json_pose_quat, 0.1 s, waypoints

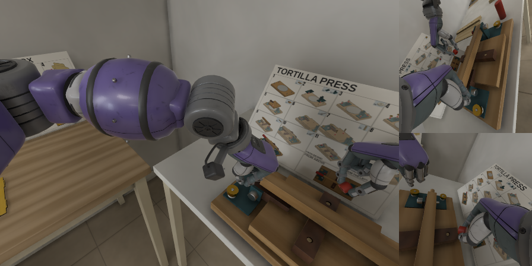R 495 -221 129, -2 10 -100, 91 42 2, 7, tips 15 30 124, 16 59 125, 7 44 63, -10 42 56. L 458 -13 120, 19 14 -97, -30 95 7, 0, tips 14 -39 123, 19 -50 125, 7 -44 68, -10 -41 61. Base. Camera 179 22 444, 78 20 -59, 25 -97 0
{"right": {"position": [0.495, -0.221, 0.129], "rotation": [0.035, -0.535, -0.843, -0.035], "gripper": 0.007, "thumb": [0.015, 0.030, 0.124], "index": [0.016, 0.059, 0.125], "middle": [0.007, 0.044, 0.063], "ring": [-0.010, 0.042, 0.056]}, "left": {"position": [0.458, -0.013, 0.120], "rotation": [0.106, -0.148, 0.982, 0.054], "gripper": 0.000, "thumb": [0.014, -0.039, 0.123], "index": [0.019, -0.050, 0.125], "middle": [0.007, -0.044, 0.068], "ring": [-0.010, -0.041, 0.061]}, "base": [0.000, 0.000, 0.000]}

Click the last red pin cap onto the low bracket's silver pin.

{"right": {"position": [0.550, -0.096, 0.086], "rotation": [0.262, -0.320, -0.903, -0.115], "gripper": 0.000, "thumb": [0.017, 0.046, 0.119], "index": [0.019, 0.045, 0.121]}, "left": {"position": [0.449, -0.018, 0.083], "rotation": [0.221, 0.174, 0.959, -0.033], "thumb": [0.014, -0.042, 0.122], "index": [0.018, -0.051, 0.125], "middle": [0.006, -0.044, 0.069], "ring": [-0.010, -0.042, 0.062]}}
